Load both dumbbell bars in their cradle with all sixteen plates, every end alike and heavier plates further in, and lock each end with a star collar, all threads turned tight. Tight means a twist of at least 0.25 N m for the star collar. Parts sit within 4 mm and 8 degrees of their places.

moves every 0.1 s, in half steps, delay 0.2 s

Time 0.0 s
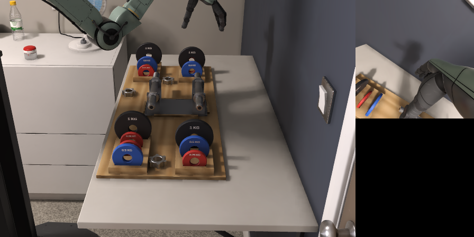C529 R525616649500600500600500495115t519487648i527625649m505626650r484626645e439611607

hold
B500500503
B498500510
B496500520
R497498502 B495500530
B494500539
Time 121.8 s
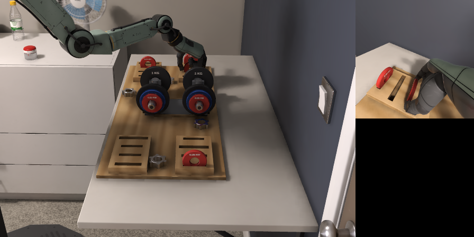C529 R517670677501595531600500498044t519513648i519598650m508553590r487548580e414618608

Rt502530496i503475496m500500496r500500496
R500492500t502532495i503472495
R500480500t502532494i503470494m500500496r500500497
R502462499m500500496r500500497
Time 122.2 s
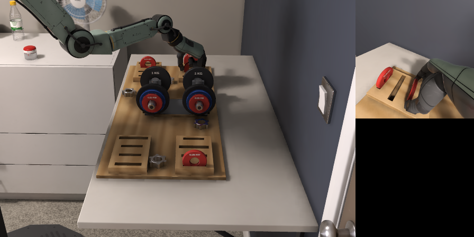C529 R517670677501595531600500498041t519515649i520596650m508553586r487549577e414618608

R499448496m500500496r500500497
R498436478m500500496r500501497
R497430454m500500496r500501497
R495432433
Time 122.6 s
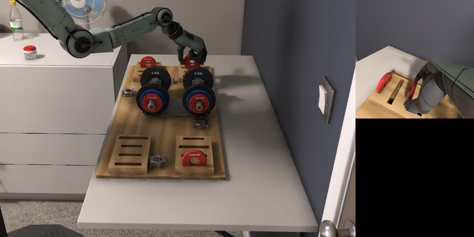C529 R517661676501595531600500498040t519515649i519596650m508553582r487549573e414618608

R494438415500500500500m500500497r500501497
R494446405
R493452401499500498500t503531494m500501498r500501498
R494456400
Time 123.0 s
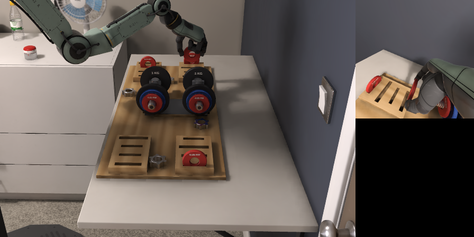C529 R516646661502595531600499498040t519515649i519596650m508553577r487550569e413621602

R493462398r500501499
R496466396
R497472393500498500500
R495474391499498498500
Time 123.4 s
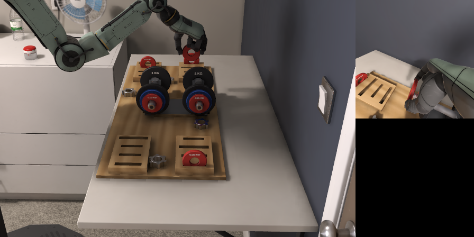C529 R514637638503595531600498498041t519515649i519596650m508554576r487551568e410624593

R495480391
R498486392500500500500
R500490390
R500494390499500498500
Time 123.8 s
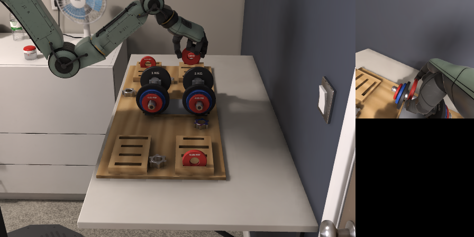C529 R513632615504595531600496499041t519515649i519596650m508554576r487551568e409626584

R501502392
R502510393499502498500
R503518395
R506528398499500498500
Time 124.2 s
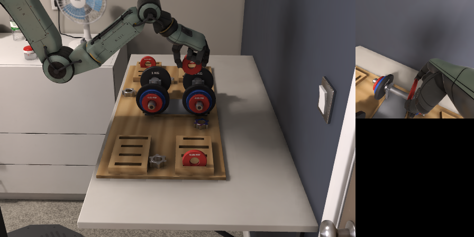C529 R514632593505595531600495499041t519515649i519596650m508554576r487551568e408627575

R508538404
R509552421499500498500
R513560446
R516566472499502498500
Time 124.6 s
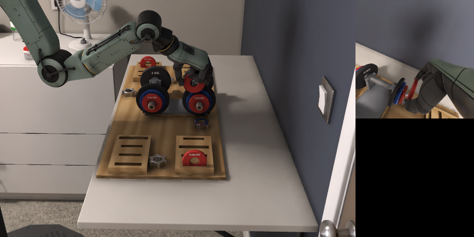C529 R515640568506595531600494499041t519515649i519596650m508554576r487551568e407627567

R516570495
R513562510
R508542514
R504522512
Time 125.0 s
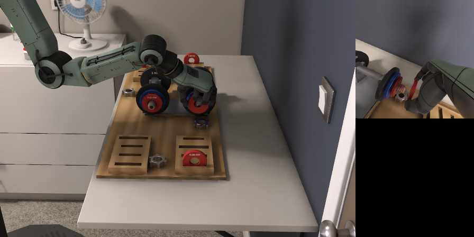C529 R519655563506595531600494498041t519515649i519596650m508554576r487551568e406627565

hold
R500500503
hold
hold
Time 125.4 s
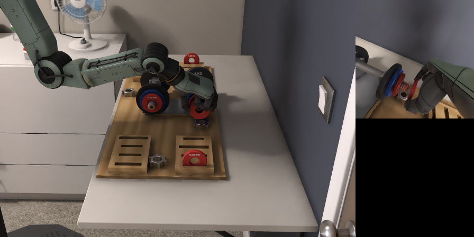C529 R520660565507595531600494498041t519515649i519596650m508554576r487551568e405627566

hold
R500496500503500498500
R498496501506498498500
R498498501506498501500
R500498503506500501500
